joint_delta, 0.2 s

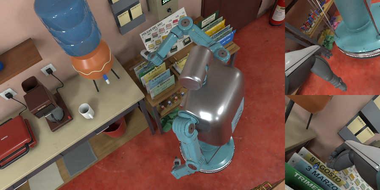R joints 113 28 -110 108 43 -91 112, 596 -158 955, 28 -14 -95, 85 -42 31, 7, tips 15 36 125, 21 58 126, 4 58 125. L joints -16 14 8 52 83 -39 -128, 104 322 407, -8 12 -99, -57 81 14, 96, tips 15 12 123, 21 -106 124, 4 -106 125. Torso joints 242. Base. Camera -131 630 2327, 37 -33 -87, -85 -51 -17

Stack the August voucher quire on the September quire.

R486498492498486504510499t500499500i500500500m500499500 L501500500498501500499500t500500500 B500500500
